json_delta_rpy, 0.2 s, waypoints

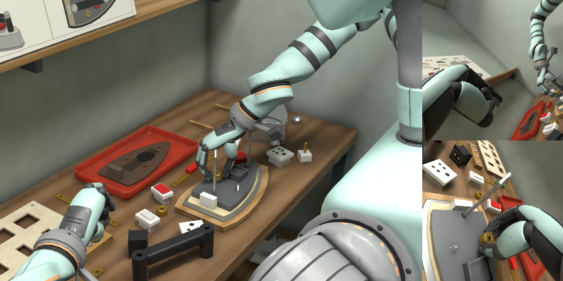R 484 -192 46, 0 0 -100, 75 66 0, 14, tips 13 25 104, 20 53 105, 5 50 105. L 451 131 166, 33 -78 -53, -20 49 -85, 0, tips 18 -37 67, 15 -39 104, 5 -37 62. Base. Camera -43 596 650, 50 -72 -49, -82 -58 3

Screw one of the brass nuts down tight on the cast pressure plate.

{"right": {"position": {"x": -0.5, "y": 0.6, "z": -1.1}, "rotation": {"roll": 0.0, "pitch": 0.0, "yaw": -2.0}, "grip": 0.01, "thumb": {"thumb_x": 1.2, "thumb_y": 11.1, "thumb_z": -3.1}, "index": {"index_x": -1.1, "index_y": -6.1, "index_z": -1.8}, "middle": {"middle_x": -0.2, "middle_y": -5.7, "middle_z": -2.6}}, "left": {"position": {"x": 0.1, "y": 0.0, "z": -0.1}, "thumb": {"thumb_x": 0.0, "thumb_y": -0.1, "thumb_z": 0.0}, "index": {"index_x": 0.0, "index_y": -0.8, "index_z": 0.6}, "middle": {"middle_x": 0.2, "middle_y": 0.5, "middle_z": -0.2}}}
